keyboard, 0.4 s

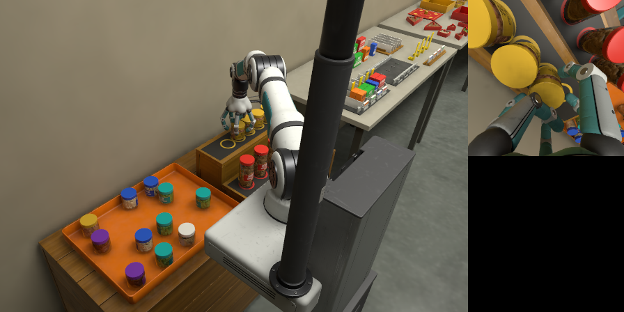R 50 931 1422, 0 100 0, -69 0 -72, 63, tips 0 28 100, 42 -14 146, 27 36 147, -27 37 147, -43 -14 147. Base. Camera 1141, 2 61 79, 100 -4 0

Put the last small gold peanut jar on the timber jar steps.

> a30 r34 s25 e11
